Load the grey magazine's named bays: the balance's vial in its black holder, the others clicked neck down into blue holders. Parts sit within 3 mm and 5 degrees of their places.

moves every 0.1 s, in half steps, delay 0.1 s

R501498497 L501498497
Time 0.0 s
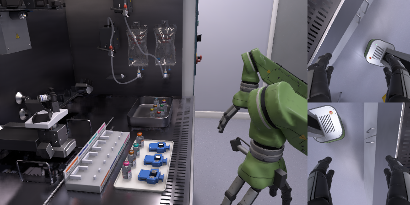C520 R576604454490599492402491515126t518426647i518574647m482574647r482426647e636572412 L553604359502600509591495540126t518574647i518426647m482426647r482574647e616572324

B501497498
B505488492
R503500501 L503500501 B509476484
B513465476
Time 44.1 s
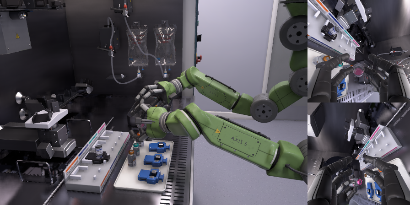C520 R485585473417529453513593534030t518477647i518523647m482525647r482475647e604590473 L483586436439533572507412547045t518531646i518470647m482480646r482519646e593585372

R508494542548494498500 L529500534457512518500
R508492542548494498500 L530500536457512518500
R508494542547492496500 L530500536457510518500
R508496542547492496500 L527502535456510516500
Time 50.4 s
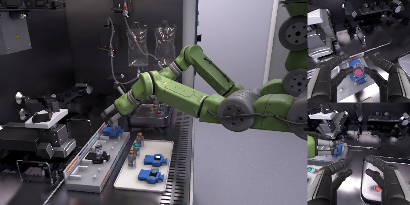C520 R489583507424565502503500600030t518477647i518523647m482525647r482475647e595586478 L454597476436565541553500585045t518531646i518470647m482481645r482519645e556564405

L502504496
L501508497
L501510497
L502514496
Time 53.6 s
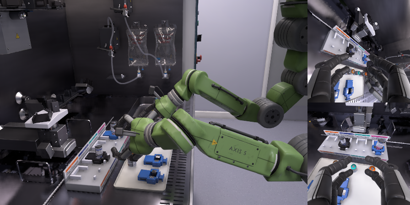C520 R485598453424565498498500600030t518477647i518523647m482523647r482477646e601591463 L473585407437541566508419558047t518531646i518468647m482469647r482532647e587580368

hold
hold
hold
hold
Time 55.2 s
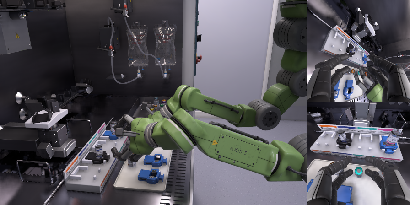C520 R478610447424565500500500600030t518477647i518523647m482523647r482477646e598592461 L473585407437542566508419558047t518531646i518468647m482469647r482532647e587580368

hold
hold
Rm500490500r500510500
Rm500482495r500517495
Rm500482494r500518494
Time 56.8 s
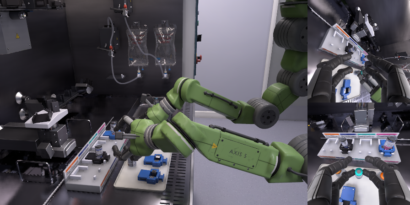C520 R477601447424564495502510599030t518477647i518523647m482515646r482485646e596591462 L474585408438539568505415553037t518527646i518474646m482475646r482525646e587580368

R503454505452506502500 L504500507518498495500r500503501
R503472505449508502500 L503500508519496493500
R500484504448508500500 L503500508519496493500
R500488504451508501500 L504500507518498495500
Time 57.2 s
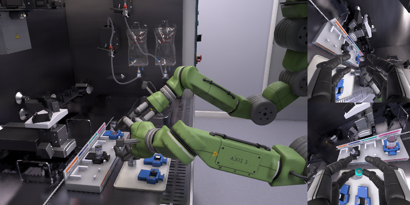C520 R478592448422559477507544589030t518477647i518523647m482515646r482485646e596589465 L474585409438531572500408540039t518527646i518472646m482472646r482527647e588581368

R502490503451506501500 L504500507518496495500
R502490503449506502500 L503498508519496493500
R502490503450508503500 L504498510519498493500
R502490503450508503500 L505500511520498494500
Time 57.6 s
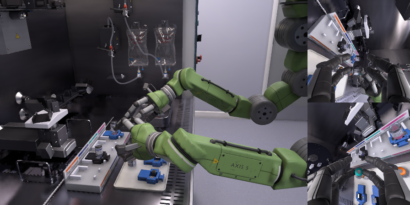C520 R477590448421547461511575566030t518477647i518523647m482515646r482485646e598589467 L474585411437524574494404526039t518528646i518472646m482472646r482528647e589582368

R504490502449508502500 L506500513518496495500
R504490502449508502500 L505500516517496494500
R501492502452506502500 L506498517517498494500
R501492502452506502500 L507500526517498494500
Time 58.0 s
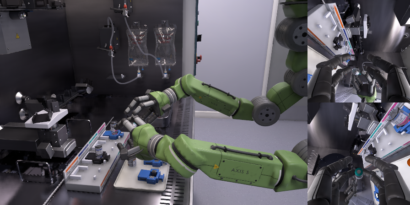C520 R477587448418529451514594532030t518477647i518523647m482515646r482485646e602591468 L475585414436516575489401512039t518528646i518472646m482472646r482528647e591584368

R501490502452508502500 L508500535516498495500
R503494501463506502500 L509500532511498498500
R503496501475504502500 L507498522
L505498511
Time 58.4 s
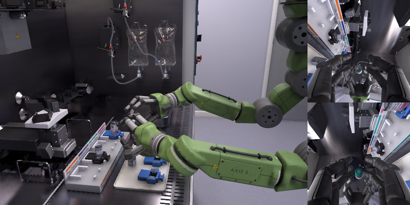C520 R477585448415513448514599501030t518477647i518523647m482515646r482485646e605593469 L476585421436511576486401503039t518528646i518472646m482472646r482528647e592585369

L502498503502500499500
L502498499
hold
L503498501
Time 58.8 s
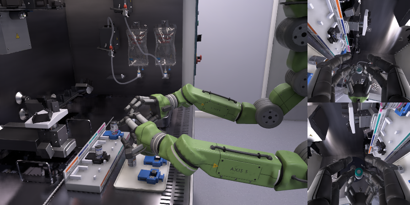C520 R477585449415511449514599498030t518477647i518523647m482515646r482485646e605594468 L476585422436511576486401502039t518528646i518472646m482472646r482528647e593585369

L502498506
L501498513498500501500
L501498523498502501500
L499496532498502501500
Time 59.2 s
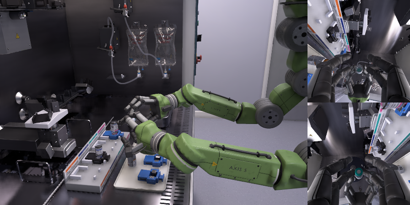C520 R477585448415511449514599498030t518477647i518523647m482515646r482485646e605594468 L476585424436511576486401503039t518528646i518472646m482472646r482528647e593585369

L498496534498502501500
L498498534498502501500
L500498526
L502498518
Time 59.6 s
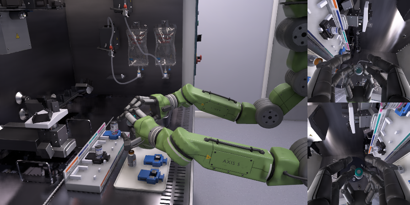C520 R477585449415511449514599498030t518477647i518523647m482515646r482485646e605594468 L475585431437511577487401504039t518528646i518472646m482472646r482528647e590584371

hold
hold
L502498499
hold
Lm500508500r500490499
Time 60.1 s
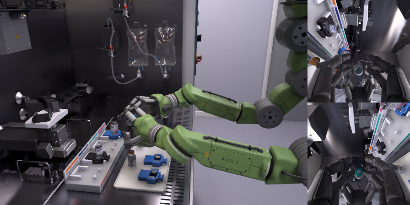C520 R477585448415511449514599498030t518477647i518523647m482515646r482485646e605594468 L475585433437511577487401504039t518528646i518472646m482472646r482528647e590584371

Lm500516498r500482496
Lm500517496r500482495
Lm500517495r500483495
Lm500518493r500482493
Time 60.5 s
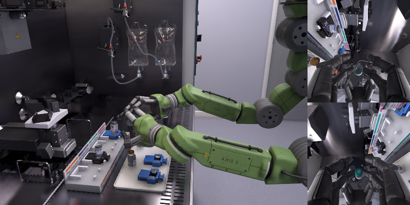C520 R477585448415511449514599498030t518477647i518523647m482515646r482485646e605594468 L474585433437511577487401504039t518528646i518472646m482482646r482517645e590584371

Lm500519492
Lr500482492
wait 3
Rm500511499r500489499
Rm500509498r500491498
Rm500509498r500491498
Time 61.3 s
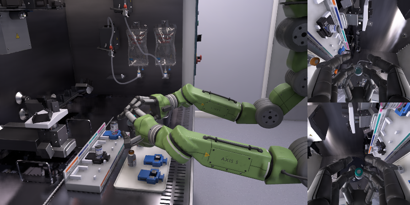C520 R477585448415511449514599498030t518477647i518523647m482516645r482484645e605594468 L474585433437511577487401504039t518528646i518472646m482482645r482516645e590584371

Rm500508500r500492500
Rm500503502r500497502
Rm500500503r500500503
Rm500498502
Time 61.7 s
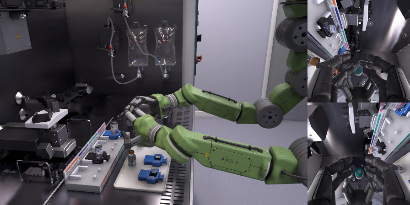C520 R477585449415511449514599498030t518477647i518523647m482526644r482474644e605594468 L474585433437511577487401504039t518528646i518472646m482482645r482516645e590584371

hold
hold
hold
R508498512 L504498491
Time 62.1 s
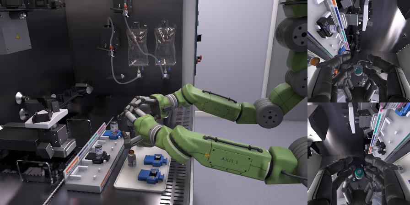C520 R477585449415511449514599498030t518477647i518523647m482525647r482475647e605594468 L474585433437511577487401504039t518528646i518472646m482482645r482516645e590584371

R516498528 L505498482497502502500
R525496550506498501500 L513500480484506508500
R530496569514498500500 L520502483468508513500
R526496567528496499500 L522502493460510519500
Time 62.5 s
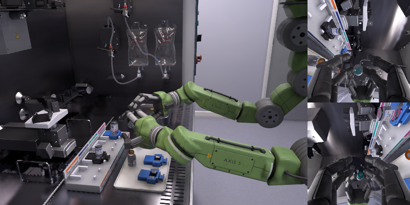C520 R481585457415512448513599501030t518477647i518523647m482525647r482475647e607594469 L476585429439516577491401513039t518528646i518472646m482482645r482516645e590584370

R520496554541494498500 L524502504458512520500
R510494538547494499500 L525504510457512518500
R504494528548494498500 L525504510455510519500
R502494522548494498500 L524504508455510519500
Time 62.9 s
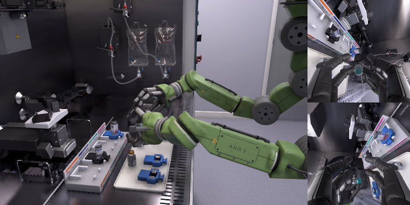C520 R484585468417528451513594531030t518477647i518523647m482525647r482475647e605592472 L481587430442532574507411544039t518528646i518472646m482482645r482516645e592582371

R504494521548494498500 L524502508457512518500
R506494520548494498500 L525502510458512520500
R506494520547494499500 L526504512456512521500
R504494521547492499500 L525504510455512519500
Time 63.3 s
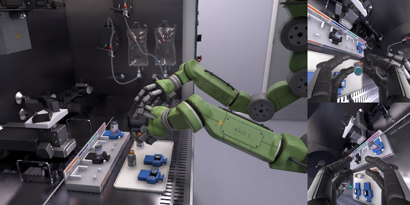C520 R484585473420545461512576563030t518477647i518523647m482525647r482475647e601589473 L486588432441547566523432570039t518528646i518472646m482482645r482516645e594580371

R504494521548494498500 L525504510457512518500
R503494519548494498500 L524504511457510518500
R505496518547494499500 L524504511457510518500
R505494518547494499500 L525504510458512520500
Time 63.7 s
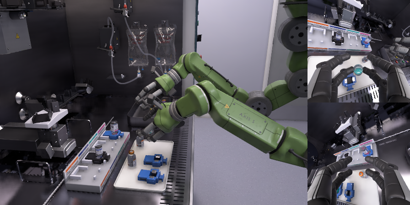C520 R485584478422557475508549587030t518477647i518523647m482525647r482475647e598587473 L491590435439559552537463585039t518528646i518472646m482482645r482516645e596579372

R504494521548494498500 L525508510458512520500
R504494521547494499500 L524524508461510518500
R505496518544494498500 L519536507468508513500
R503498512535496499500 L512546504481504507500
